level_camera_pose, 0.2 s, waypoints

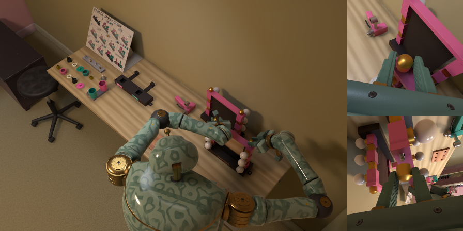R 332 1354 820, -48 75 46, -69 0 -73, 24. L 172 1372 968, -2 56 83, 100 0 3, 29. Base. Camera 1641, -3 81 59, 100 3 0
R583838455452575546431500427024 L543843492498556583600500503029 B500500500

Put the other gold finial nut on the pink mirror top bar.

R583840455454577544431500427000 L543844492498559581600500503036
